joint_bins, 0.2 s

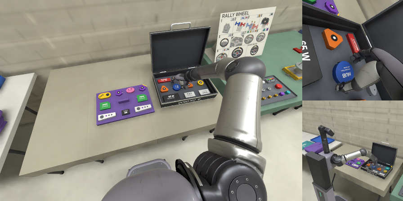R joints 111 39 9 71 32 -23 -93, 575 -318 50, 0 1 -100, 89 46 0, 65, tips 12 1 105, 20 78 106, 6 78 105, -8 34 55. Torso joints 744. Base. Head -14 57. Camera 119 -20 663, 52 -13 -84, -25 -97 0

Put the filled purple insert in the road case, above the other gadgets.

146 124 116 136 124 123 137 206 128 128 128 128 128 128 128 128 128 128 128 128 128 128 128 128 128 128
